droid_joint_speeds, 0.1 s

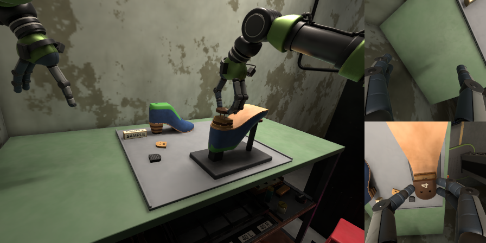R joints -3 -18 126 -9 -69 -166, 410 -217 219, 0 0 -100, -98 18 0, 42, tips 0 -30 145, 12 29 146, -12 29 146. L joints 5 38 57 27 -112 40, 690 223 227, 25 -2 -97, -72 -67 -18, 126, tips 0 75 145, 12 -74 147, -12 -74 147. Torso joints 818. Base. Camera 96 241 342, 71 -62 -33, -64 -77 9

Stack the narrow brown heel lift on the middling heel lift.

[0.00, -0.01, -0.03, 0.00, 0.04, 0.00, 0.78, 0.000, 0.000, 0.000, 0.000, 0.000, 0.000, 0.000, 0.000, 0.000, 0.00, 0.00, 0.00, 0.00, 0.00, 0.00, 0.00, 0.000, 0.000, 0.000, 0.000, 0.000, 0.000, 0.000, 0.000, 0.000, 0.000, 0.000, 0.000, 0.00]
